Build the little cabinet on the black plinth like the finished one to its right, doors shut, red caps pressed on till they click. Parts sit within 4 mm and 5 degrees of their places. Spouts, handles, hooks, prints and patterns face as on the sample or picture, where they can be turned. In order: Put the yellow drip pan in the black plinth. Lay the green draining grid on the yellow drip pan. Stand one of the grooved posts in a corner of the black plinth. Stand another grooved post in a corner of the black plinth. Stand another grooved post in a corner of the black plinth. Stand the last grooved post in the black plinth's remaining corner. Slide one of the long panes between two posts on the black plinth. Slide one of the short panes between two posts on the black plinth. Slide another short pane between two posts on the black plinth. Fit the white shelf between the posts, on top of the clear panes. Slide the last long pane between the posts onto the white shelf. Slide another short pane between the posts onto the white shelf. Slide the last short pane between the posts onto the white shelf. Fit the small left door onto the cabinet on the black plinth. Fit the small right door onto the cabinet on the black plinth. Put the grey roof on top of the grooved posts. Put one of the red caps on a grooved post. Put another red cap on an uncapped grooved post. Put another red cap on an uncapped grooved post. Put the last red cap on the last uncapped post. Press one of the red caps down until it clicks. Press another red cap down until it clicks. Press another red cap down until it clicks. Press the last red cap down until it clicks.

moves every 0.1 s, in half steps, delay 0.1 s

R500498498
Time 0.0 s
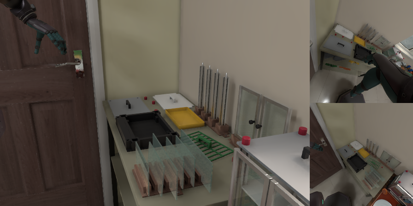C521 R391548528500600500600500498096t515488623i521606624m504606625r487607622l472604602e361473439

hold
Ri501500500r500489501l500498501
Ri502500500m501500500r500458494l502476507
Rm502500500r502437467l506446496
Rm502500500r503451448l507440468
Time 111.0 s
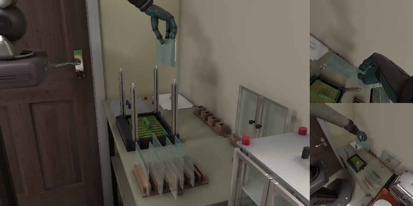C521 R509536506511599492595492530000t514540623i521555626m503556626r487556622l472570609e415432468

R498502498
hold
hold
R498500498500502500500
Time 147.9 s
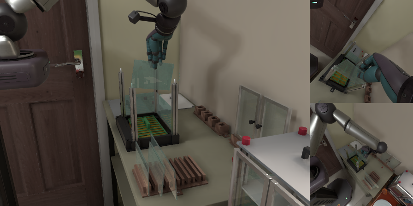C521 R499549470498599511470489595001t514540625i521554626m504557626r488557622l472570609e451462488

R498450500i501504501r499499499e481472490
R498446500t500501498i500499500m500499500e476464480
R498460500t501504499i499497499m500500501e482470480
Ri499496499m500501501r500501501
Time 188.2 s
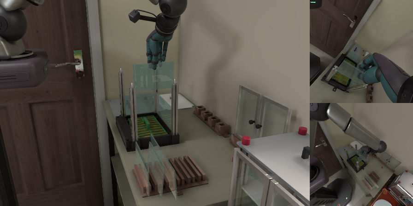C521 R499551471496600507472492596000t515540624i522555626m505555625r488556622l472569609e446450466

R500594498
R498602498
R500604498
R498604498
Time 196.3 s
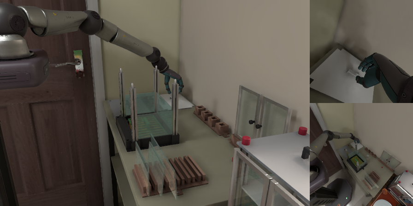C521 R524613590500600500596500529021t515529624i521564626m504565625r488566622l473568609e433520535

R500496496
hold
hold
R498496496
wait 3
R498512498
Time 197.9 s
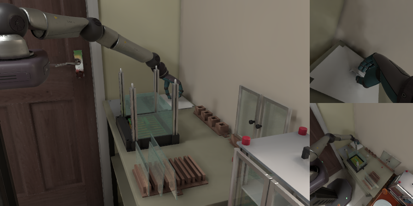C521 R524620590500600500596500528021t515529624i521564626m504565625r488566622l473568609e434526534

hold
Rt501510500i500494500m500495500r500494500l500509500
hold
Ri500494500
Rt500506500i500495500
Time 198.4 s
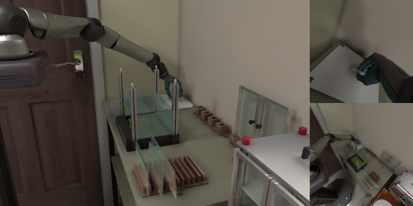C521 R524620590500600500596500528010t516536625i521560626m504561625r488561622l472576609e434526534

Rt500509498i500492498
Rt500513497i499489497m501498500
Rt500516495m501497499
Rm501496499
Rt499514495r500499499
Rt499512496m500496498r500499498
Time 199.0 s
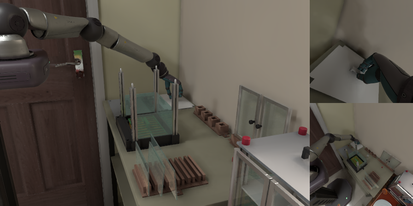C521 R524620590500600500596500528007t515537625i521559627m505560626r487561622l472576609e434526534

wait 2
R498488498
R498476498
R498458498
R498438498
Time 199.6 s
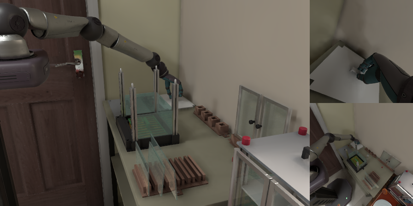C521 R524619590500600499596500528007t514537625i521558627m504560625r487561621l472576609e434526534

R498410498
R498386498
R500364496
R497356494
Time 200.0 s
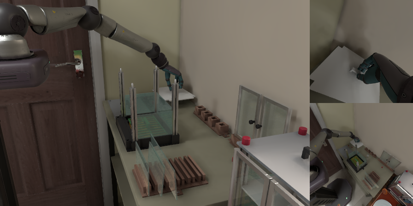C521 R524605590500600500596500528007t514537625i521558627m504560625r487561621l472576609e432515536

R495352488
R492352481e475392492
R489354467e471388487
R484358455e468386479
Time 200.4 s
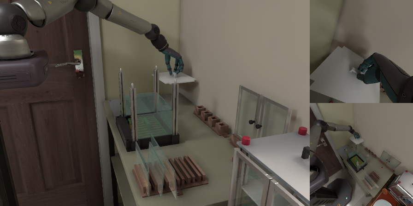C521 R523582588500600500596500528007t514537625i521558627m504560625r487561621l472576609e428497536

R478368438e463382471
R472378420e460380462
R465394403500498502500e459380454
R459410389e460382443
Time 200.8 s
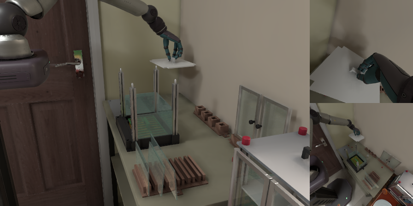C521 R520562579501600500596500528007t514537625i521558627m504560625r487561621l472576609e422478532

R454430378
R451446370
R451462366
R451472362
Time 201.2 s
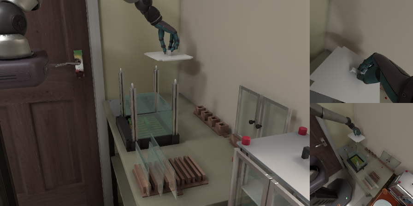C521 R514551560500600500596500529007t514537625i521558627m504560625r487561621l472577609e416459522

R449482360
R449486360
R449488360
R449488360
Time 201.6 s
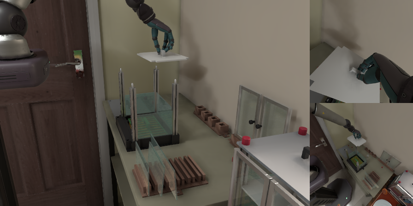C521 R506548539500600500596500529007t514537625i521558627m504560625r487561621l472576609e413445508

R447488360
R447488360
R449488362
R451494368
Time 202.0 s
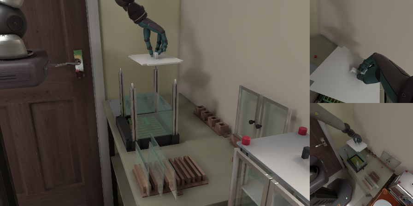C521 R498547517500600500596500529007t514537625i521558627m504560625r487561621l472577609e411436491

R459512389
R468532415
R481542448
R489542471
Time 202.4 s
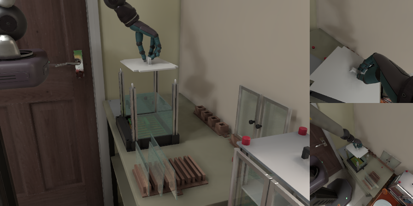C521 R492549500500600500596500529007t514537625i521558627m504560625r487561621l472577609e410431475

R495528488
hold
hold
hold
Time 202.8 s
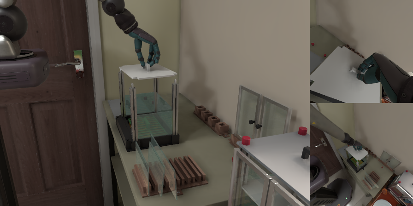C521 R491554498499600500596501529007t514537625i521558627m504560625r487561621l472577609e415432471

hold
R500498496
hold
R500498498502502500500
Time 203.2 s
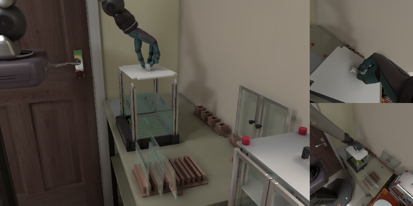C521 R491554498499600500596501529007t514537625i521558627m504560625r487561621l472577609e415432470

R498500498
R498502498504506502500
R498506500504508502500
R498510500504510502500
